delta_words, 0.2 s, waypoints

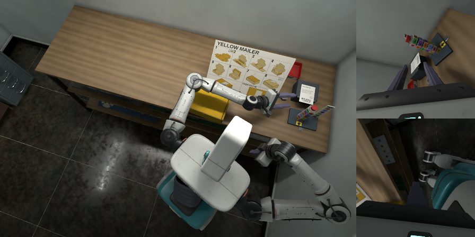R 337 1119 208, -19 97 17, -65 0 -76, 0. L 565 1109 490, 94 30 18, -17 84 -52, 56. Base. Camera 2035, -4 94 33, 100 4 0

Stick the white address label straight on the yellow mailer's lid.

R right 0 tipaway 0 L right 34 down 15 away 9 tipaway 0 B500500500
